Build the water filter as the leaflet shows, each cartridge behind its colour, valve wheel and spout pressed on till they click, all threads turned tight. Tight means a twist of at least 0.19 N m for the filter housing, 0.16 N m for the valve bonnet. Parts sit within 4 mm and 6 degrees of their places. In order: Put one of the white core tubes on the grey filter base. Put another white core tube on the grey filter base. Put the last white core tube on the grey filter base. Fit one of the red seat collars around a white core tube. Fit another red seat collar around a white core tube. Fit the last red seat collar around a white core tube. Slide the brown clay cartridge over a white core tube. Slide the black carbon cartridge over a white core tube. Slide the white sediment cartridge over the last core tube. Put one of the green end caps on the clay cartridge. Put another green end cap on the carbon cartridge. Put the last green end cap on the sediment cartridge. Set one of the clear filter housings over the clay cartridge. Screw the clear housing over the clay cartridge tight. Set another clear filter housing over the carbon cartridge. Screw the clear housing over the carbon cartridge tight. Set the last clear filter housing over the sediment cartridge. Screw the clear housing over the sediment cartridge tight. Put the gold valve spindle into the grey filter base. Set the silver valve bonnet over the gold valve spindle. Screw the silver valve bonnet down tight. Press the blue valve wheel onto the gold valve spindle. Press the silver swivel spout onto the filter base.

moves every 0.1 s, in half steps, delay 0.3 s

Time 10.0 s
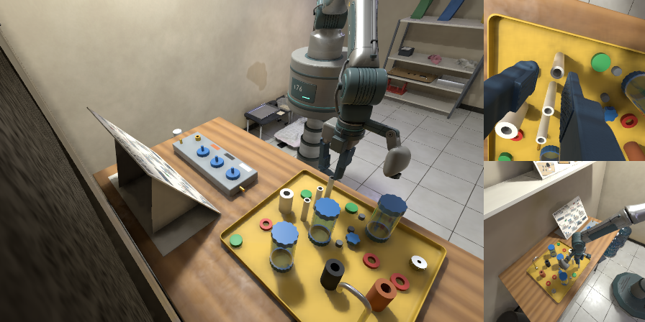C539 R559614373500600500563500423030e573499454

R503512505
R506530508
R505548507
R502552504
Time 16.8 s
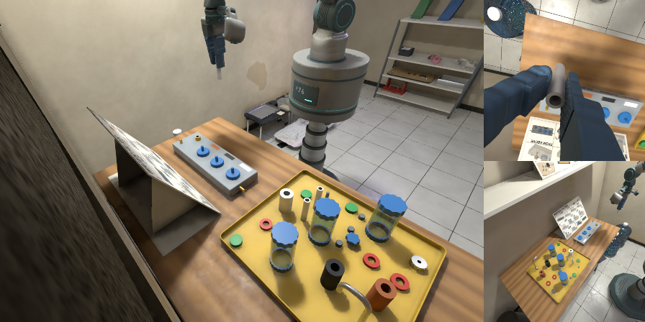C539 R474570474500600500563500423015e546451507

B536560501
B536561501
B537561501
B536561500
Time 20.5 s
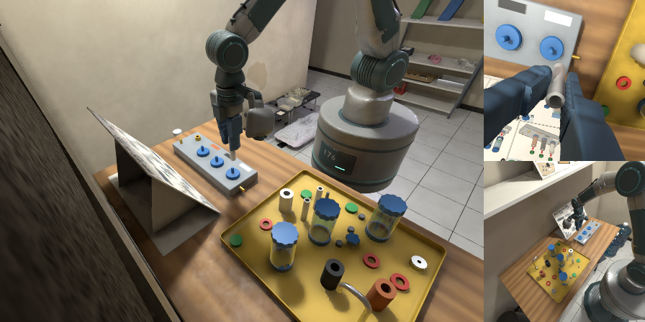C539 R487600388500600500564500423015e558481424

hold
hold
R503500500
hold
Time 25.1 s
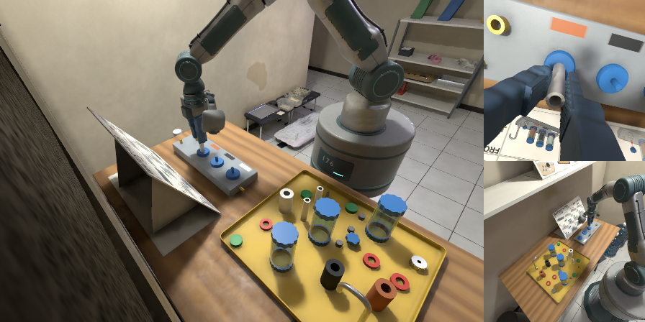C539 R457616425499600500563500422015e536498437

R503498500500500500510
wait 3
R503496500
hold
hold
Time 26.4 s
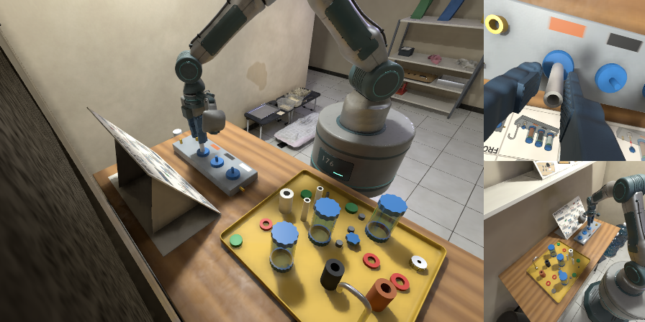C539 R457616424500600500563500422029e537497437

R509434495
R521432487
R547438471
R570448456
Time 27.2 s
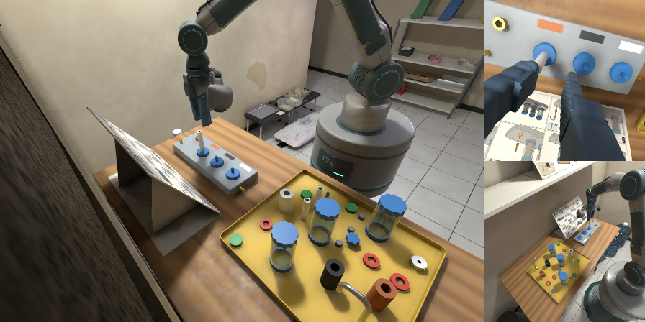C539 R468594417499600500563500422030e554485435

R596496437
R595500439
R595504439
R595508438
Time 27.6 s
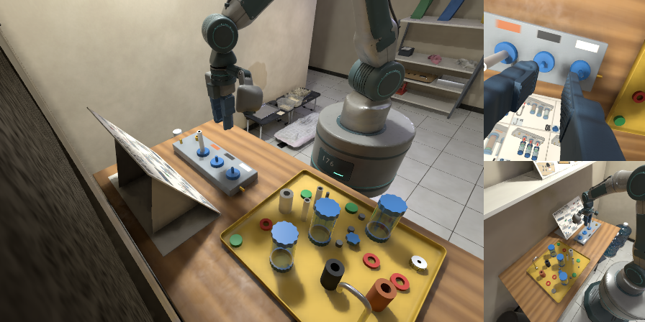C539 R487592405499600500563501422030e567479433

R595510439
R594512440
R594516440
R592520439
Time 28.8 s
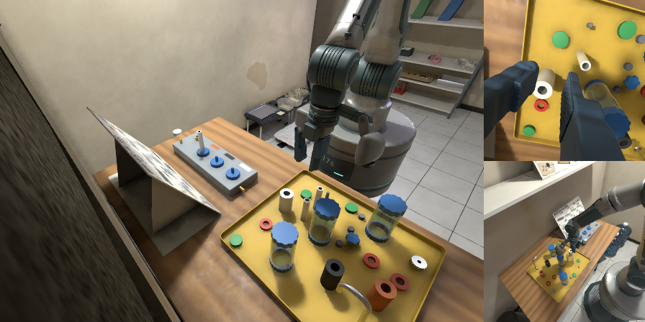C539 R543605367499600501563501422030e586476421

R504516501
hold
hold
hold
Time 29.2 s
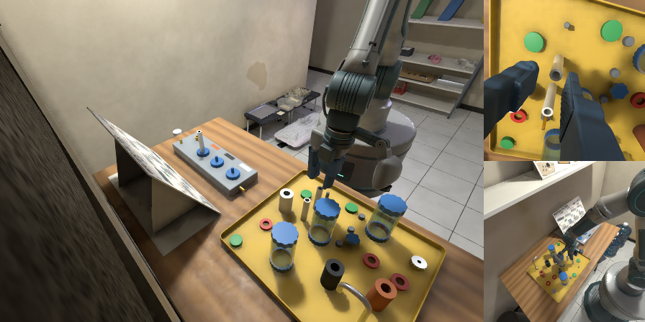C539 R549614364500600500563501422030e584478416

hold
hold
R499498502
R497498503
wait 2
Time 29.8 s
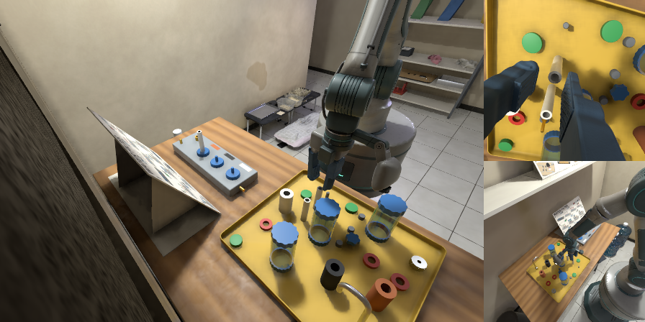C539 R549614364500600500563500422030e584478416

R502498501
R502500501
R500514500
R499530502500498500500
R499544502
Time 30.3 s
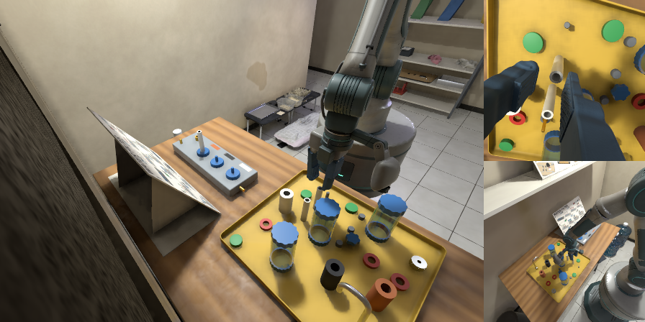C539 R548615364500600500563500422030e584478416

R499550502
R500544503
R502530504
R502512504
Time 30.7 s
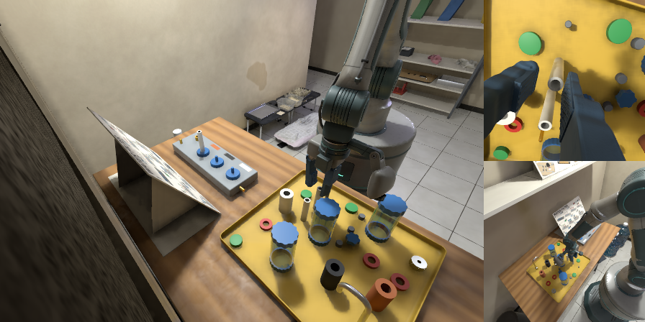C539 R548623364500600500564500423030e579481410

hold
hold
R500498503500500500470
hold
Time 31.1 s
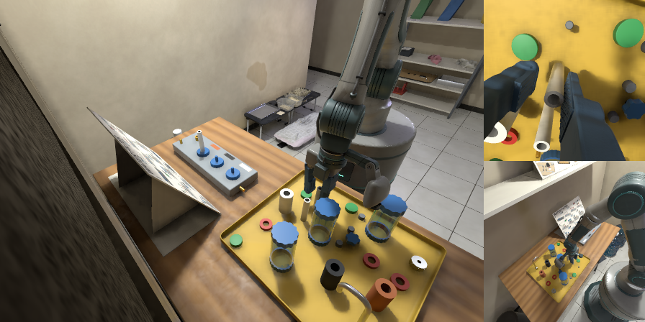C539 R548627364500600500564500423030e578483407

hold
hold
hold
hold
R502494501
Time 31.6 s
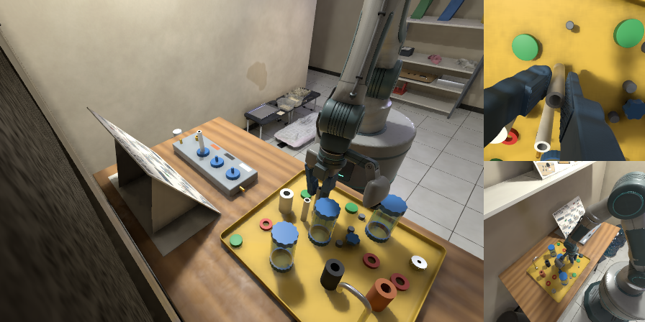C539 R548627364500600500564500423016e577483407

R502480501
R499462502
R496442505
R485430511
R461426525
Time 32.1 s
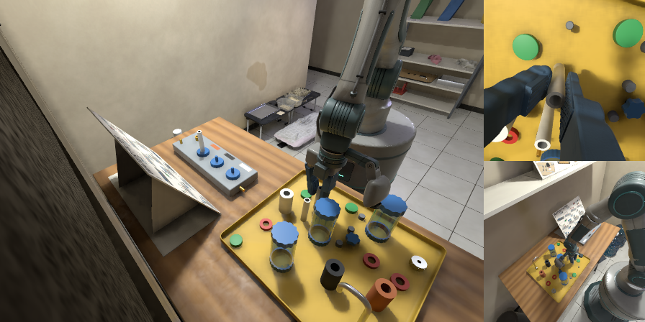C539 R548625364500600500564500423016e579481410

R437428538
R419440550
R410452555
R404462558
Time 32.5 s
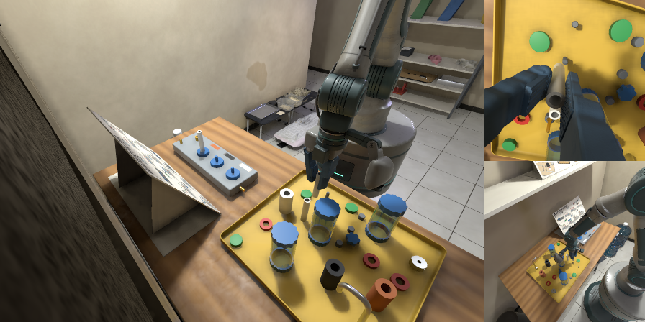C539 R542611367500600499564500423016e583477420

R403466560
R403470560
R403474560
R402480561
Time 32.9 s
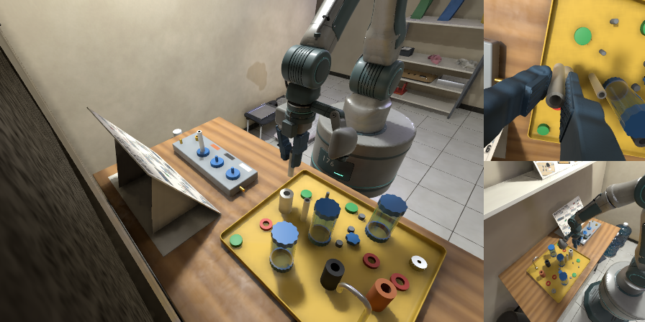C539 R523602378501600499564499423016e579476426

R400486560
R400494560
R400500560
R400510560
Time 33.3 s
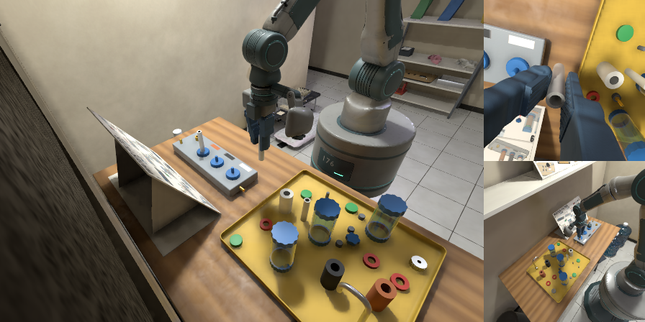C539 R503597390501600499564499423016e570478429

R404518558502502501500
R418534549
R438546537
R465546521
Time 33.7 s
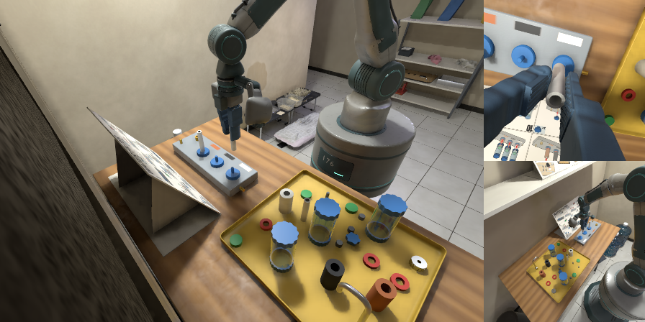C539 R482598402501600499564499423016e557484431

R485536509
R499518502
hold
hold
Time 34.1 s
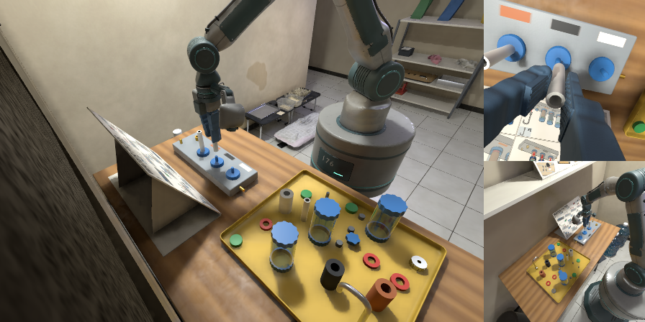C539 R471606409501600500563499423016e547490431

hold
hold
R504498498
R505498497
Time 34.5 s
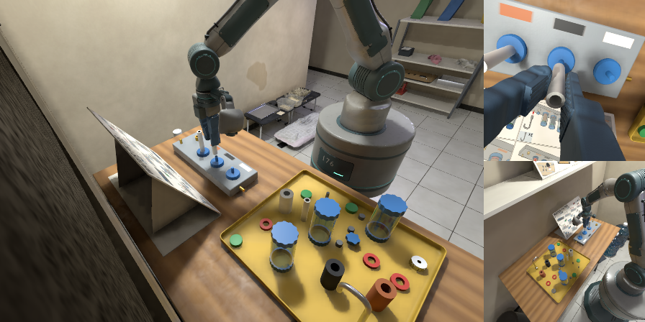C539 R471608409500600500563500422016e547490431

hold
hold
hold
R503500500
R504504501
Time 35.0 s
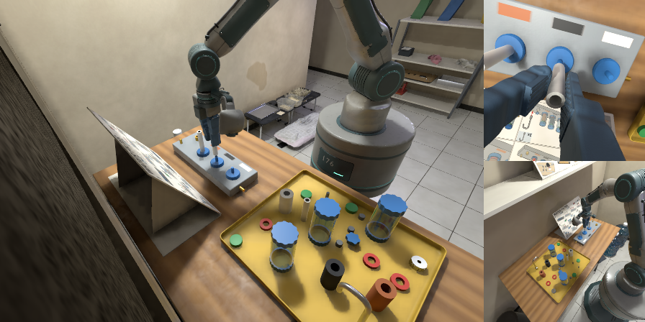C539 R471608409500600500563500422016e547490431

R504506501
R504508501
R503508500
R503508500
R503508500
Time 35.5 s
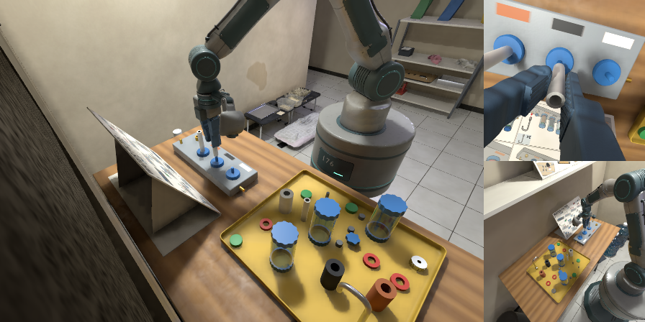C539 R471610409500600500563500423016e547490431

R503508500
R503508500
R503508500
R503508500
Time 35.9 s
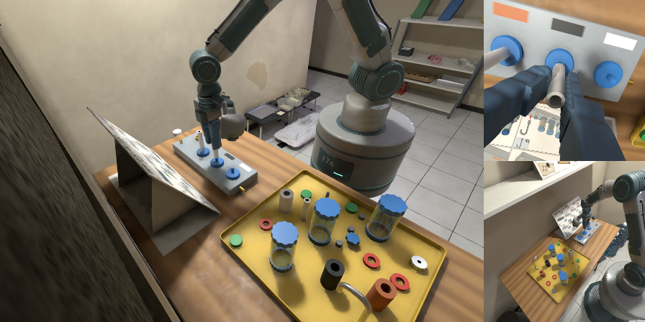C539 R471612409500600500563500422016e546491430

R503506500
R503506500
R503508500
R503508500
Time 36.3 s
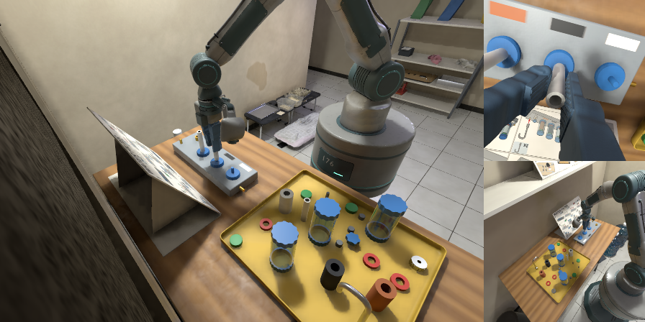C539 R471614409500600500563500422015e545492430

R502508501
R503504500
R503498500
hold
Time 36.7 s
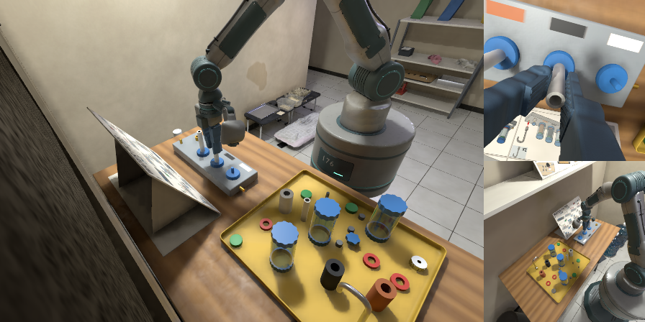C539 R471616409500600500563500422015e544493430

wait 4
R503498500500500500510
hold
hold
hold
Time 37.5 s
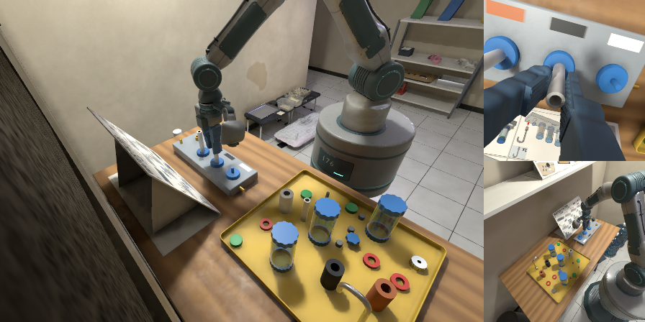C539 R471616409500600500563500422015e544493430

hold
hold
R504496498500500500504
R507494495
R507482495
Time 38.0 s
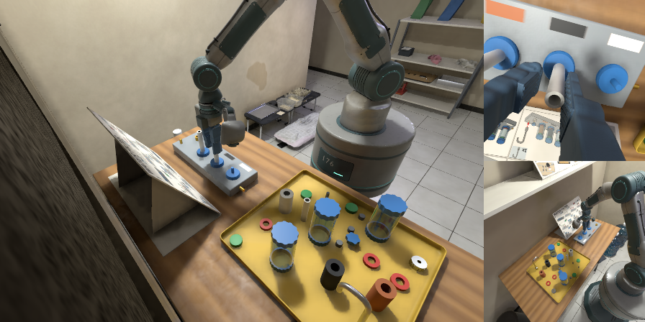C539 R471616409500600500563500422026e544493430

R504468498
R503452500
R503444500
R509436495500496500500
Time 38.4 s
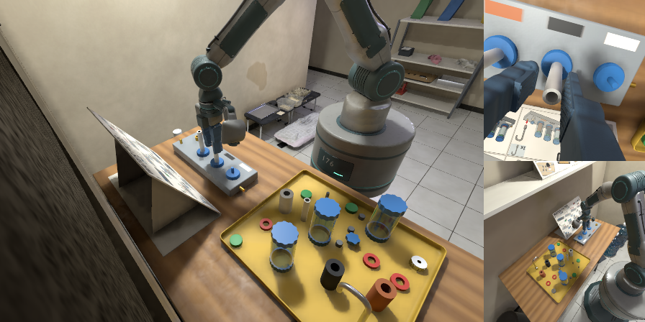C539 R472613408500600500563500422030e545491430

R519432487500492500500
R540436471500482500500
R562448453500470500500
R579462440500462500500
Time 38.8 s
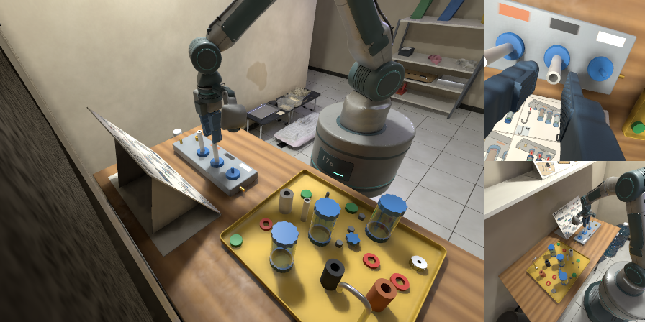C539 R473601407500600500565500424030e552487431

R586476434500460500500
R588488431500458500500
R589496431501456497500
R590502432501458497500
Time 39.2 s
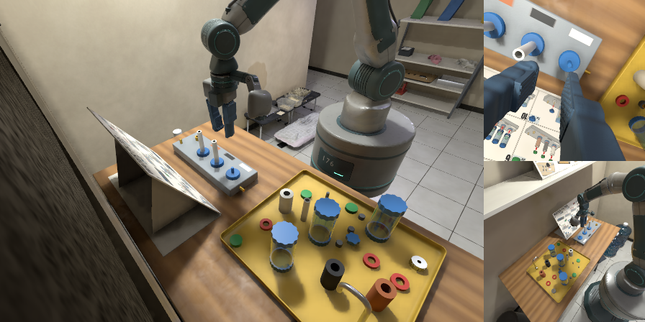C539 R488593396499600500582500443030e564481429

R590508433499458498500
R588514434497458499500
R587520434498458499500
R586526434500458498500
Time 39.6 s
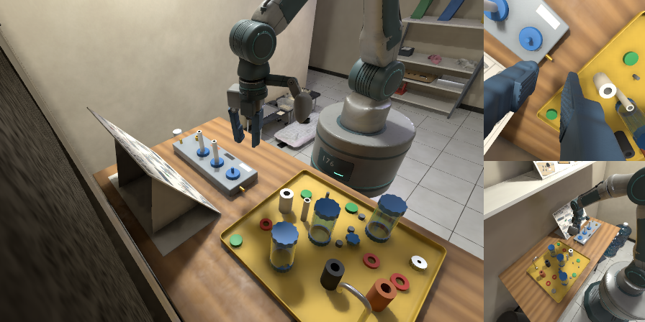C539 R506593382500600501595501470030e573478426

R585530433500458498500
R582538435498460498500
R579544441498462498500
R564554453498470498500
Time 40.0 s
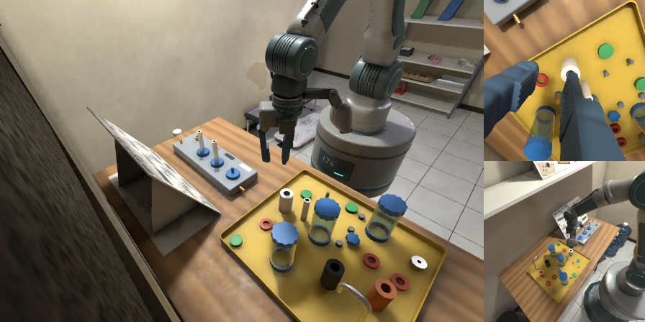C539 R523598368500600501600500500030e579477421

R546558466498478500500
R524550480498488500500
R512534493
R502516499
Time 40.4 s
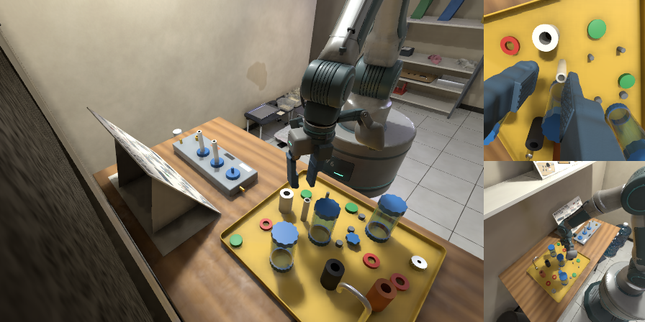C539 R537609357500600500597500522030e579480413

R501504502
hold
hold
hold
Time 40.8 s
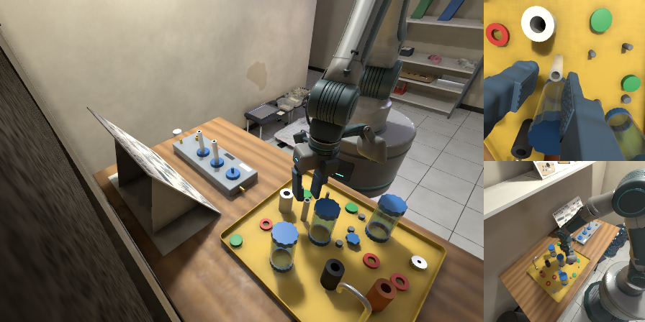C539 R538614356500600500597500524030e578481410

hold
R499498504
hold
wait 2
R499512502500498500500
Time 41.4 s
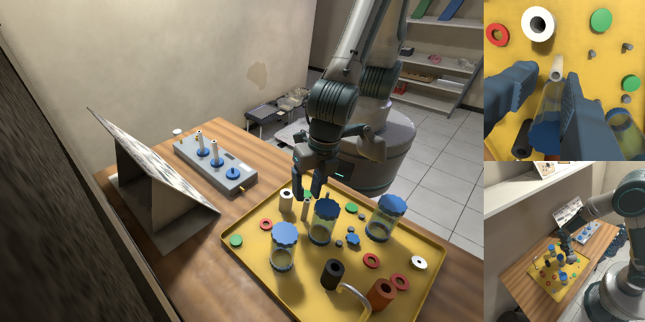C539 R538614356500600500597500524030e578481411

R499530502
R500548500
R500554500
R499546502
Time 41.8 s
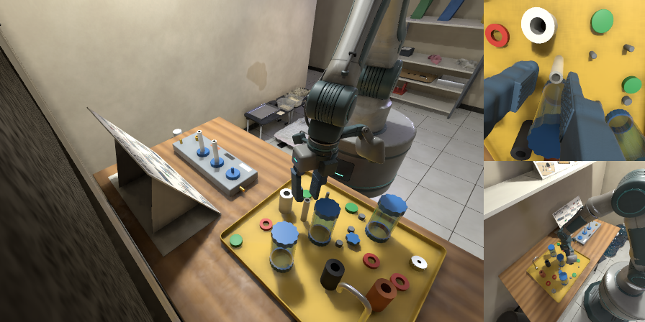C539 R538617356500600500597500525030e576482409

R499530504
R499512502
hold
hold
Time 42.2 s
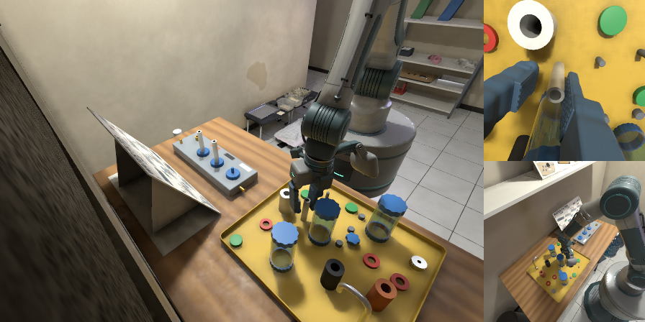C539 R537627356500600500597500525030e572486403

hold
R501498502500500500470
hold
hold
hold
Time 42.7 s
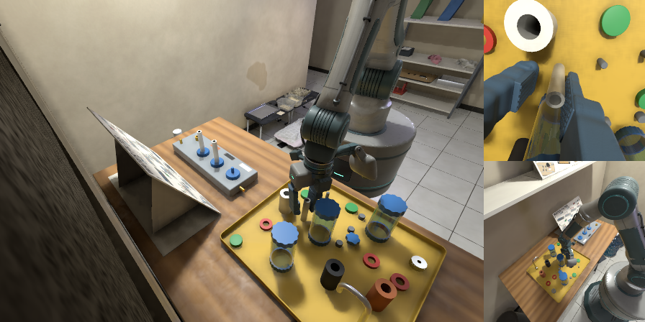C539 R537627356500600500597500525030e572487403

hold
hold
R499490502
R499474502
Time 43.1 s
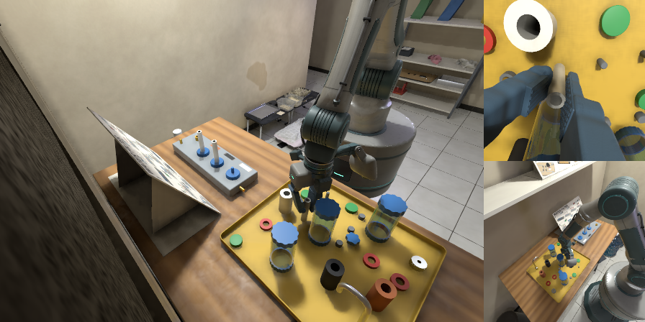C539 R537627356500600500597500525015e572487403

R499456502
R499442504
R491430512
R473420524
R455422538
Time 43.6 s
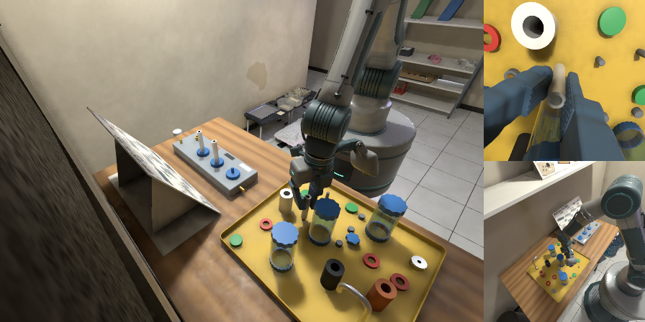C539 R537622356500600500597500525015e575483407

R439432550
R429448557
R422456560
R421466564
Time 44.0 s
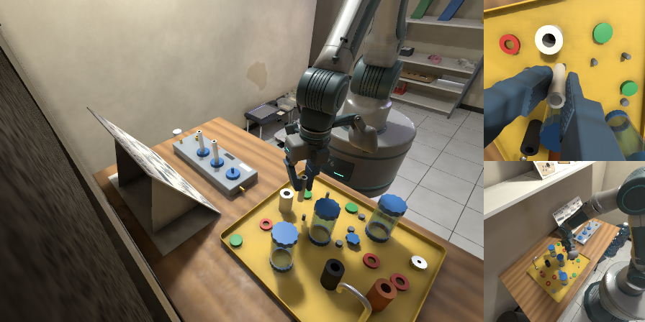C539 R530606361500600499597500525015e578479418

R418472565
R418484567
R416494567
R417506565
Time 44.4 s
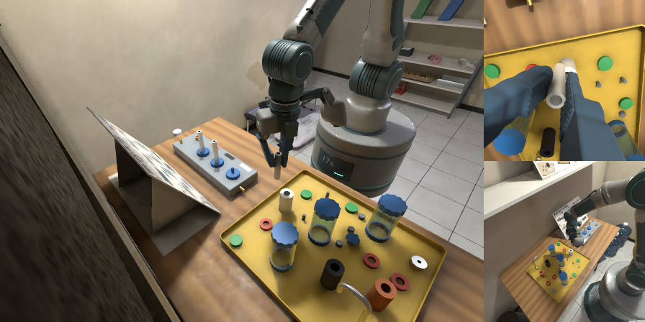C539 R514598374501600499597499525015e574478424

R418516565
R429530558
R445542545
R464546528
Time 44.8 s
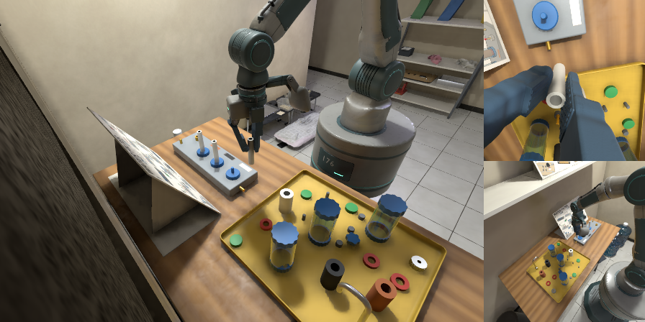C539 R497597387501600499597499525015e565481427

R484538514
R497522505
R502508501
hold
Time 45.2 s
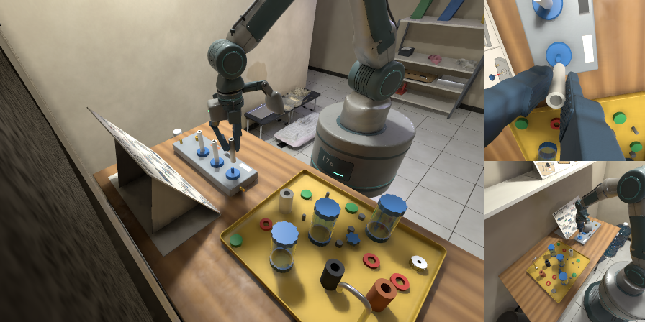C539 R486606396501600500597500525015e557485427

hold
hold
hold
hold
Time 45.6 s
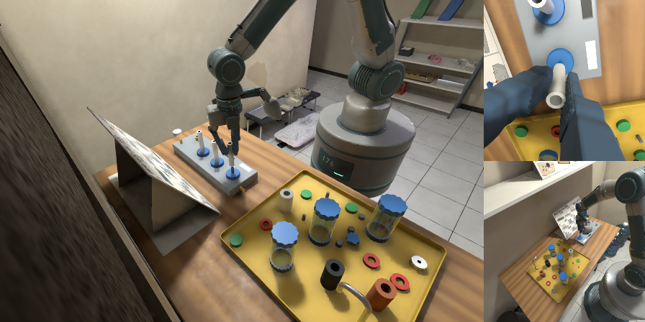C539 R486608396500600500597500525015e556485426

R504498499
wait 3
R502500499
R502504501
R502506501
R502508501
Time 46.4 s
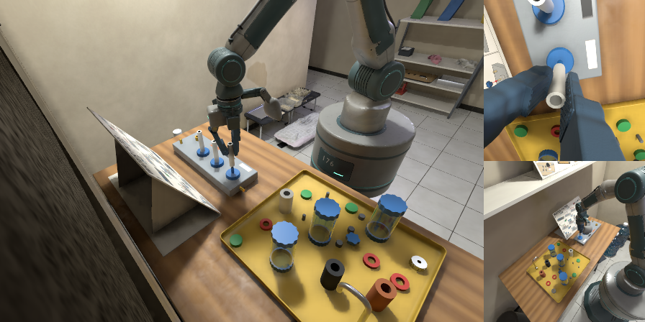C539 R486608396500600500597500525015e556486426

R502508501
R504508501
R502508501
R502508499
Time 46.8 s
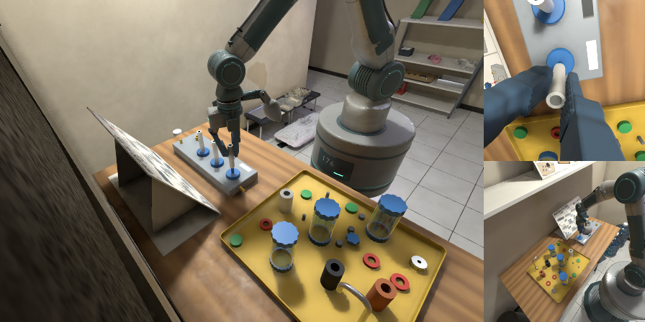C539 R486610396500600500597500525015e555486426

R502508499
R502508501
R502508501
R502508501
